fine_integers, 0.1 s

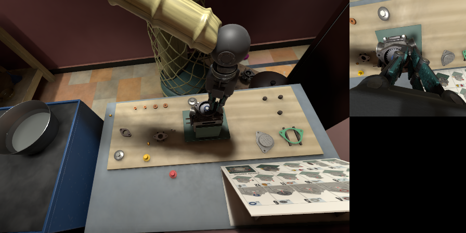R 644 -546 178, 0 0 -100, 93 36 0, 13. Camera 785 -843 670, -39 29 -87, 74 67 -10
64434,-54566,17842,-17792,-25853,16,1297

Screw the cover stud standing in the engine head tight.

64431,-54532,17863,-17778,-25854,8,1
